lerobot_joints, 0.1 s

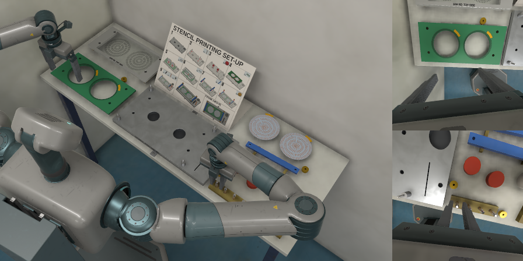R joints 100 67 -111 138 -96 79 -103, 406 -319 44, 0 -1 -100, -9 -100 1, 28. L joints 101 70 -92 111 -84 96 -139, 521 439 159, 0 0 -100, 0 -100 0, 128. Torso joints 683. Base. Camera -203 -545 1339, 50 26 -83, 46 -89 0
{"right_j1.pos": 99.9, "right_j2.pos": 66.7, "right_j3.pos": -111.0, "right_j4.pos": 138.2, "right_j5.pos": -96.4, "right_j6.pos": 79.4, "right_j7.pos": -103.5, "right_grip.pos": 22, "left_j1.pos": 101.0, "left_j2.pos": 70.3, "left_j3.pos": -92.5, "left_j4.pos": 110.7, "left_j5.pos": -83.8, "left_j6.pos": 96.0, "left_j7.pos": -139.3, "left_grip.pos": 100, "t1.pos": 683.1, "forward.pos": 0.0, "left.pos": 0.0, "turn_left.pos": 0.0}

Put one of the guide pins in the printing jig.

{"right_j1.pos": 99.5, "right_j2.pos": 66.7, "right_j3.pos": -111.1, "right_j4.pos": 138.2, "right_j5.pos": -97.2, "right_j6.pos": 79.1, "right_j7.pos": -103.4, "right_grip.pos": 22, "left_j1.pos": 101.0, "left_j2.pos": 70.3, "left_j3.pos": -92.5, "left_j4.pos": 110.7, "left_j5.pos": -83.8, "left_j6.pos": 96.0, "left_j7.pos": -139.3, "left_grip.pos": 100, "t1.pos": 683.1, "forward.pos": 0.0, "left.pos": -0.1, "turn_left.pos": 0.0}
